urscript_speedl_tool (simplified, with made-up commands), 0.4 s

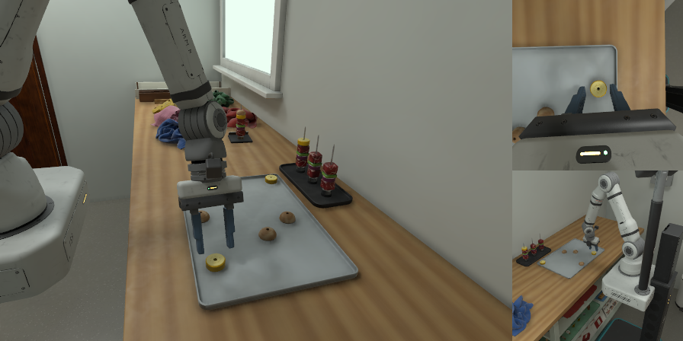R -60 359 447, 13 93 -35, -93 -1 -36, 45. Base. Camera 412, 2 42 91, 100 -4 0

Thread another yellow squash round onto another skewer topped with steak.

speedl(in_tool([0.002, 0.002, 0.004, 0.00, 0.00, 0.00]), a=5)
rq_move(150)
set_base([0.000, 0.000, 0.000])
